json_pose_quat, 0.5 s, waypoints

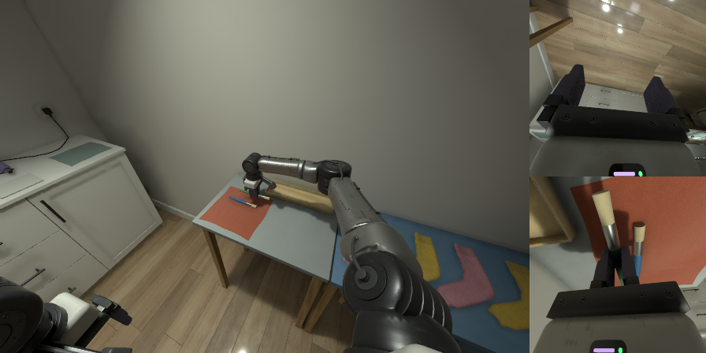R 432 -658 856, 0 1 -100, 7 100 1, 15. L 447 -37 1079, 0 0 -100, 0 100 0, 94. Base. Camera 187 -82 1445, 25 -75 -61, -95 -32 0
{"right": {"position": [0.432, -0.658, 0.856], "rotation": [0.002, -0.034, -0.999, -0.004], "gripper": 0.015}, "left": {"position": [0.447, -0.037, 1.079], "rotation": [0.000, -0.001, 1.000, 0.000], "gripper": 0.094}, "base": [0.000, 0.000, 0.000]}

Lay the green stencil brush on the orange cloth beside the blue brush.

{"right": {"position": [0.479, -0.662, 0.817], "rotation": [0.001, -0.062, -0.998, 0.000], "gripper": 0.025}}
